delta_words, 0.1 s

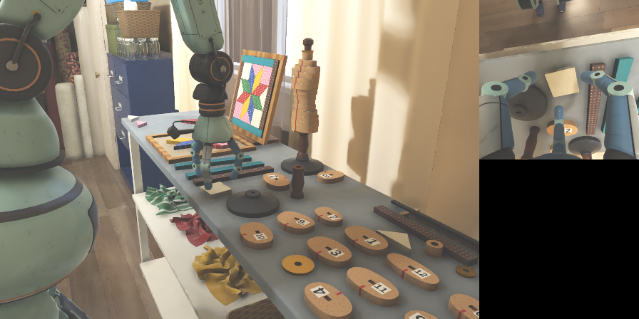R -63 348 869, 0 100 -1, 21 1 98, 78, tips 0 -47 147, 41 23 147, -40 23 147. Base. Camera 394, 0 33 94, 100 1 0

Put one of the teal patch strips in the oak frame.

R right 1 down 6 away 1 open 1t500500500i500501500m500500500 B500500500
